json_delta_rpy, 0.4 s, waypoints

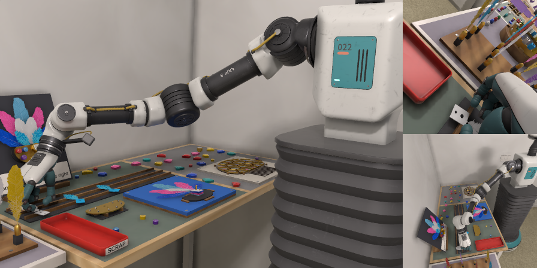R 449 -608 21, 0 0 -100, 97 26 0, 15, tips 17 25 107, 18 68 108, 7 43 74, -10 40 66, -21 39 59. Base. Camera 960 269 391, -78 -59 -18, -61 79 4

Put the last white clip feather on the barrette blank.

{"arm": {"position": {"x": 1.2, "y": 0.9, "z": -14.0}, "thumb": {"thumb_x": 0.2, "thumb_y": 0.1, "thumb_z": 0.3}, "index": {"index_x": 0.0, "index_y": 0.1, "index_z": 0.0}, "middle": {"middle_x": 0.0, "middle_y": 0.5, "middle_z": -0.7}, "ring": {"ring_x": -0.1, "ring_y": 0.5, "ring_z": -0.5}, "little": {"little_x": 0.3, "little_y": 0.0, "little_z": 0.1}}, "base": {"forward": -0.2, "left": 0.0, "turn_left": 0.0}}
